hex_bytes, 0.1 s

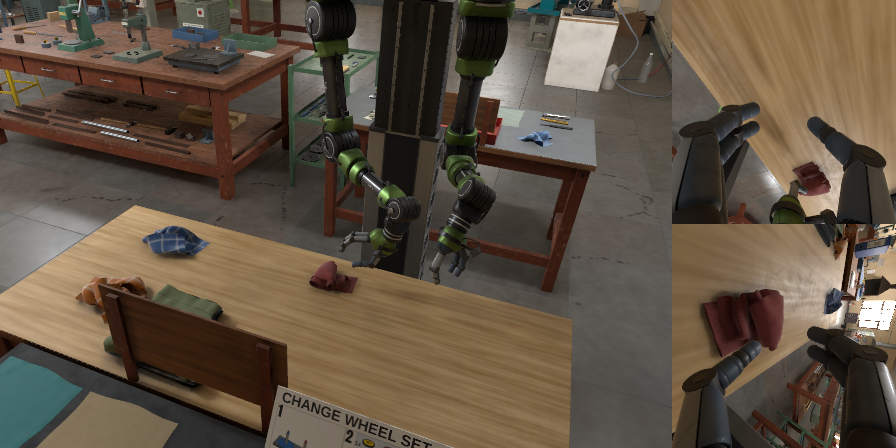R 73 922 1299, -81 56 17, -55 -83 11, 51, tips 0 -35 145, 12 33 146, -12 33 147. L 328 859 1132, 0 100 0, -78 0 -62, 52, tips 0 35 145, 12 -34 146, -12 -35 146. Base. Camera 1832, 2 53 85, 100 -3 0

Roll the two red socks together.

8048168148CB8017FB99B800800800800800800800800800800800800800800800963800800800800800800800800800800800800
